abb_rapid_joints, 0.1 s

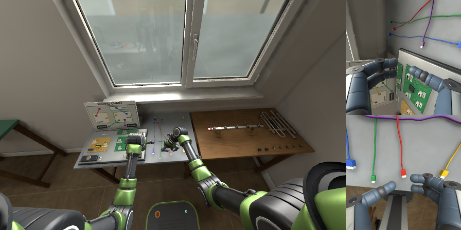R joints -17 12 82 40 -90 97, 508 -16 812, 0 0 -100, 20 -98 0, 26, tips 0 -22 130, 12 21 131, -12 21 131. L joints -7 0 107 -1 -97 6, 582 174 896, 76 -1 -64, -64 1 -76, 22, tips 0 20 129, 12 -19 131, -12 -19 131. Torso joints 664. Base. Camera 112 -5 1668, 67 -5 -74, -7 -100 0
T_ROB_R: MoveAbsJ [-17.1,12.1,82.4,39.7,-89.8,96.8], vmax, fine, tool0;
T_ROB_R: g_MoveTo 26.0;
T_ROB_R: Set_thumb [0.0,-22.2,129.6];
T_ROB_R: Set_index [11.5,20.9,130.6];
T_ROB_R: Set_middle [-11.5,20.9,130.6];
T_ROB_L: MoveAbsJ [-6.8,0.2,106.8,-0.9,-97.0,5.9], vmax, fine, tool0;
T_ROB_L: g_MoveTo 22.3;
T_ROB_L: Set_thumb [0.0,20.2,129.4];
T_ROB_L: Set_index [11.5,-19.1,130.5];
T_ROB_L: Set_middle [-11.5,-19.1,130.5];
Set_torso [663.6];
Set_base [0.0,0.0,0.0];

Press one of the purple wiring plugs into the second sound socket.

T_ROB_R: MoveAbsJ [-17.1,12.2,80.3,39.8,-89.0,94.8], vmax, fine, tool0;
T_ROB_R: g_MoveTo 25.9;
T_ROB_R: Set_thumb [0.0,-22.4,129.7];
T_ROB_R: Set_index [11.5,20.4,130.4];
T_ROB_R: Set_middle [-11.5,20.4,130.4];
T_ROB_L: g_MoveTo 22.1;
T_ROB_L: Set_thumb [0.0,20.3,130.0];
T_ROB_L: Set_index [11.5,-19.4,130.7];
T_ROB_L: Set_middle [-11.5,-19.4,130.7];
Set_base [0.1,0.1,0.0];
